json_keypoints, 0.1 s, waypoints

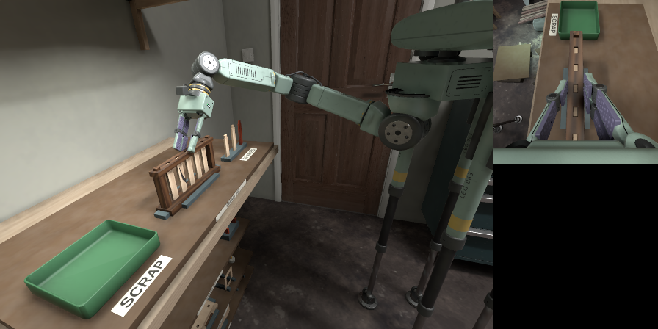R 861 53 155, 24 60 -77, 93 -37 0, 27. Camera 686 659 370, 2 -90 -43, -100 2 -7
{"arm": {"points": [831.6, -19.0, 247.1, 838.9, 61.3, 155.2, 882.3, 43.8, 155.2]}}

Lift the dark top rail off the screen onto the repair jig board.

{"arm": {"points": [831.7, -19.1, 263.7, 851.4, 56.2, 171.9, 870.0, 48.7, 171.9]}}
